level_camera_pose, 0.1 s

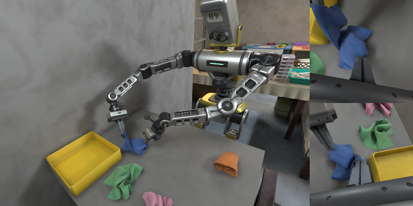R -224 512 674, 27 78 -57, -63 -31 -71, 2. L -102 587 673, -56 80 21, 67 30 68, 3. Base. Camera 637, -4 45 89, 100 8 0
R444628418527578443437469429002 L475647418444580521567530568003 B500500500

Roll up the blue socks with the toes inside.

R445624420525577441438466429003 L476640416442579518565532569004
